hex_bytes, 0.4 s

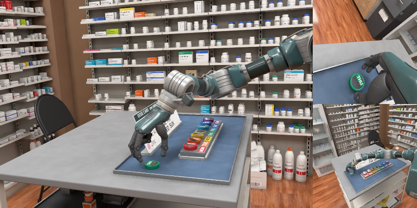R -32 337 880, 0 100 1, -94 1 -34, 57, tips 15 11 124, 24 82 126, 6 83 126, -10 40 66, -21 39 60. Base. Camera 379, -1 21 98, 100 5 0

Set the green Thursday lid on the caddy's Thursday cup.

80F8028FE8037E7800682800800800800800800800800800800800800800800800800800800
